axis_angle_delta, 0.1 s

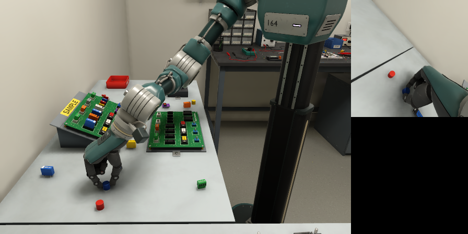R 666 -90 20, -1 0 -100, 91 -42 -1, 7, tips 15 30 125, 16 59 126, 6 43 74, -10 40 66, -21 39 60. Base. Camera 876 420 456, -59 -68 -44, -76 65 1

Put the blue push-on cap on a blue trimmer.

position: 0.0 0.0 0.0; gripper: 0.0; thumb: 0.1 1.2 -0.4; index: 0.1 -1.1 -0.5; middle: 0.0 0.0 -0.3; ring: 0.0 0.1 -0.3; little: 0.1 0.1 -0.2
base: 0.0 0.0 0.0
